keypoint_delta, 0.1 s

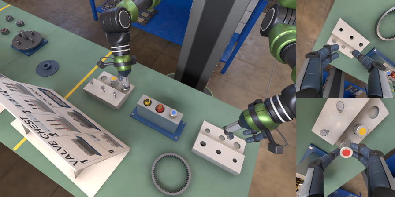R -69 570 436, -1 100 3, -27 -3 96, 24, tips 0 -21 146, 12 19 147, -12 21 146. L 285 488 187, 3 100 -1, -100 3 -1, 33, tips 0 25 146, 12 -24 147, -12 -24 147. Base. Camera 1490, 3 84 53, 100 -4 0

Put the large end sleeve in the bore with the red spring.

R526451473496499515504500486t500506498i500495499m500496499 L500500500t500501500i500500500m500500500 B500500500
